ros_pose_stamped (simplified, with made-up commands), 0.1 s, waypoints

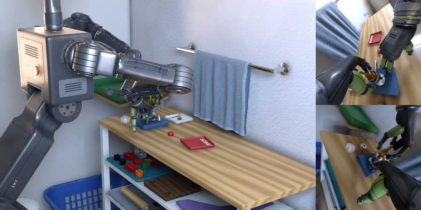R 389 7 35, 6 4 -100, 86 50 7, 92, tips 15 -7 124, 24 101 125, 6 100 125, -10 40 66, -21 39 60. L 486 61 105, 1 1 -100, -37 93 1, 39, tips 15 -20 124, 24 -74 125, 6 -74 125, -10 -40 66, -21 -39 59. Base. Camera -691 -1605 681, 57 78 -28, 81 -59 0
right_pose: {position: {x: 0.3892, y: 0.0070, z: 0.0347}, orientation: {x: 0.497, y: 0.867, z: 0.032, w: 0.015}}
right_gripper: {position: 0.0922}
right_thumb: {thumb_x: 0.0153, thumb_y: -0.0068, thumb_z: 0.1241}
right_index: {index_x: 0.0241, index_y: 0.1006, index_z: 0.1253}
right_middle: {middle_x: 0.0061, middle_y: 0.1003, middle_z: 0.1255}
right_ring: {ring_x: -0.0099, ring_y: 0.0397, ring_z: 0.0661}
right_little: {little_x: -0.0213, little_y: 0.0390, little_z: 0.0599}
left_pose: {position: {x: 0.4860, y: 0.0610, z: 0.1048}, orientation: {x: -0.190, y: 0.982, z: 0.005, w: 0.007}}
left_gripper: {position: 0.0390}
left_thumb: {thumb_x: 0.0148, thumb_y: -0.0196, thumb_z: 0.1239}
left_index: {index_x: 0.0238, index_y: -0.0738, index_z: 0.1252}
left_middle: {middle_x: 0.0061, middle_y: -0.0735, middle_z: 0.1248}
left_ring: {ring_x: -0.0097, ring_y: -0.0401, ring_z: 0.0661}
left_little: {little_x: -0.0211, little_y: -0.0389, little_z: 0.0594}
base: {forward: 0.0000, left: 0.0000, turn_left: 0.000}

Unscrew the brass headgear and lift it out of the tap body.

right_pose: {position: {x: 0.3868, y: 0.0051, z: 0.0290}, orientation: {x: 0.500, y: 0.866, z: 0.017, w: 0.008}}
right_gripper: {position: 0.0896}
right_thumb: {thumb_x: 0.0152, thumb_y: -0.0063, thumb_z: 0.1243}
right_index: {index_x: 0.0232, index_y: 0.1005, index_z: 0.1253}
right_middle: {middle_x: 0.0063, middle_y: 0.0961, middle_z: 0.1264}
right_ring: {ring_x: -0.0102, ring_y: 0.0398, ring_z: 0.0664}
right_little: {little_x: -0.0206, little_y: 0.0392, little_z: 0.0599}
left_pose: {position: {x: 0.4862, y: 0.0612, z: 0.1047}, orientation: {x: -0.088, y: 0.996, z: 0.006, w: 0.006}}
left_gripper: {position: 0.0404}
left_thumb: {thumb_x: 0.0149, thumb_y: -0.0196, thumb_z: 0.1239}
left_index: {index_x: 0.0236, index_y: -0.0734, index_z: 0.1252}
left_middle: {middle_x: 0.0061, middle_y: -0.0740, middle_z: 0.1248}
left_ring: {ring_x: -0.0098, ring_y: -0.0401, ring_z: 0.0660}
left_little: {little_x: -0.0208, little_y: -0.0386, little_z: 0.0587}
base: {forward: -0.0001, left: 0.0000, turn_left: 0.000}
